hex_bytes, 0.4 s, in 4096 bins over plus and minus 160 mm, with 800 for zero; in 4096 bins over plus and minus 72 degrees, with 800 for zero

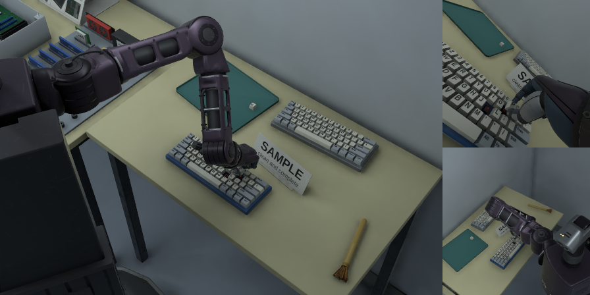R 22 1200 936, 0 100 0, 65 0 76, 4, tips 13 28 104, 13 52 105, 6 38 54, -8 35 48, -18 34 44. Base. Camera 1260, -2 76 65, 100 2 0

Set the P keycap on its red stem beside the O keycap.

7F57EF830800800800FFF800800800800800800800800800800800800800800800800800800
